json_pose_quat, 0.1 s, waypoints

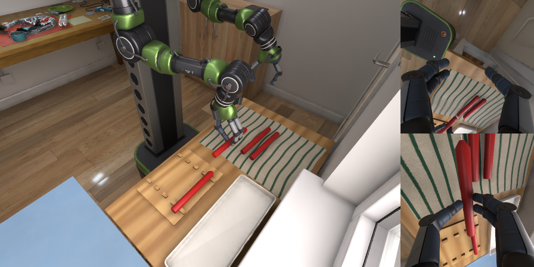R 462 -124 69, 37 -1 -93, 93 0 37, 15, tips 0 -15 145, 12 17 146, -12 17 146. L 369 215 112, 0 0 -100, 89 45 0, 66, tips 0 42 145, 12 -40 146, -12 -40 146. Base. Camera 733 -570 626, -47 51 -72, 72 69 2
{"right": {"position": [0.462, -0.124, 0.069], "rotation": [0.138, 0.695, 0.693, 0.132], "gripper": 0.015, "thumb": [0.000, -0.015, 0.145], "index": [0.012, 0.017, 0.146], "middle": [-0.012, 0.017, 0.146]}, "left": {"position": [0.369, 0.215, 0.112], "rotation": [0.002, -0.525, -0.851, 0.000], "gripper": 0.066, "thumb": [0.000, 0.042, 0.145], "index": [0.012, -0.040, 0.146], "middle": [-0.012, -0.040, 0.146]}, "base": [0.000, 0.000, 0.000]}

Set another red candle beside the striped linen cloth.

{"right": {"position": [0.465, -0.032, 0.063], "rotation": [0.129, 0.681, 0.709, 0.133], "gripper": 0.002, "thumb": [0.000, -0.008, 0.141], "index": [0.012, 0.010, 0.144], "middle": [-0.012, 0.011, 0.143]}, "left": {"rotation": [0.000, -0.522, -0.853, 0.003], "thumb": [0.000, 0.043, 0.145], "index": [0.012, -0.041, 0.146], "middle": [-0.012, -0.041, 0.146]}}
